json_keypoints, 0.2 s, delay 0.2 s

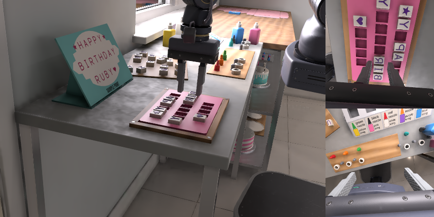R 365 -95 270, 0 0 -100, 0 -100 0, 110. L 316 507 48, 0 0 -100, 99 16 0, 35. Camera 16 1236 322, 42 -82 -39, -88 -48 6
{"right": {"points": [364.9, -94.9, 389.6, 364.6, -30.1, 269.5, 364.6, -160.1, 269.7]}, "left": {"points": [316.0, 506.9, 167.9, 343.1, 511.2, 47.9, 289.0, 502.3, 47.9]}}

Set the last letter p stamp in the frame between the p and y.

{"right": {"points": [364.9, -95.1, 389.5, 364.7, -30.1, 269.5, 364.7, -160.1, 269.6]}, "left": {"points": [355.8, 441.1, 192.2, 383.0, 437.9, 72.2, 328.5, 443.5, 72.2]}}
